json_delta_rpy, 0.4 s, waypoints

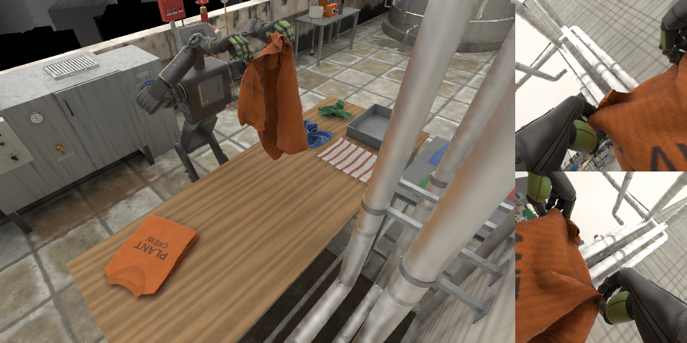R 542 -112 704, 87 0 -50, 45 44 78, 0, tips 15 45 122, 22 60 125, 4 60 125, -13 54 121, -28 56 109. L 536 105 703, 87 0 -49, -49 9 -87, 2, tips 15 -45 121, 20 -62 126, 4 -61 125, -13 -56 122, -27 -58 109. Base. Camera 1318 -796 1113, -54 49 -68, 70 72 -4

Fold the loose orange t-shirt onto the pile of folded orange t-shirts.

{"right": {"position": {"x": -0.7, "y": -2.3, "z": 46.7}, "rotation": {"roll": 2.1, "pitch": -5.4, "yaw": -1.6}, "thumb": {"thumb_x": 2.9, "thumb_y": 21.6, "thumb_z": -11.0}, "index": {"index_x": -1.4, "index_y": -17.1, "index_z": -7.0}, "middle": {"middle_x": 0.3, "middle_y": -9.1, "middle_z": -4.1}, "ring": {"ring_x": 0.0, "ring_y": 0.9, "ring_z": 0.0}, "little": {"little_x": 0.1, "little_y": 0.0, "little_z": 0.0}}, "left": {"position": {"x": -0.3, "y": 1.0, "z": 45.8}, "rotation": {"roll": 0.0, "pitch": -5.7, "yaw": 0.1}, "grip": 0.00, "thumb": {"thumb_x": 3.4, "thumb_y": -19.8, "thumb_z": -9.8}, "index": {"index_x": 0.0, "index_y": 18.5, "index_z": -7.1}, "middle": {"middle_x": -0.4, "middle_y": 6.8, "middle_z": -3.1}, "ring": {"ring_x": 0.0, "ring_y": -1.5, "ring_z": 0.0}, "little": {"little_x": 0.0, "little_y": -1.6, "little_z": 0.0}}, "base": {"forward": 0.0, "left": 0.2, "turn_left": 0.0}}
